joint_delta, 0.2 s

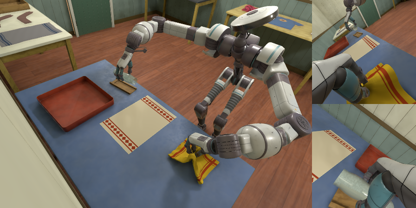R joints 119 80 -78 106 76 -62 24, 738 -483 114, 0 0 -100, 100 9 0, 50, tips 21 20 153, 30 91 154, 5 90 155. L joints 113 39 -65 70 109 -85 -65, 858 204 89, 1 -1 -100, 6 100 -1, 0, tips 22 -43 154, 30 -64 154, 5 -62 155. Torso joints 293. Base. Camera 1374 351 877, -55 -46 -70, -69 72 8

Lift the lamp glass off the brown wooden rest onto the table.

R516464498475482478532485t501517497i500490498m500494499 L528498504498503474519499t501481494i499510496m501507497 B500500500
